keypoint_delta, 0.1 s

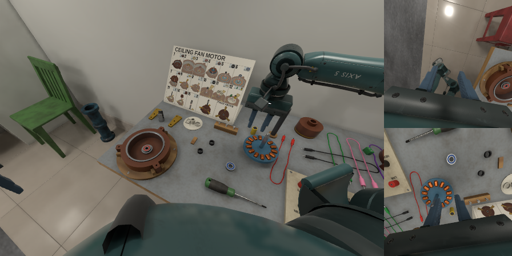R 216 340 343, -1 100 0, -89 -1 45, 30. L -406 324 102, 0 100 1, 45 -1 89, 46. Base. Head -18 46. Camera 505, 0 72 70, 100 0 0

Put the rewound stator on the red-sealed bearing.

R541499499500500500500500500 L500500500500500500500500500 B500500500
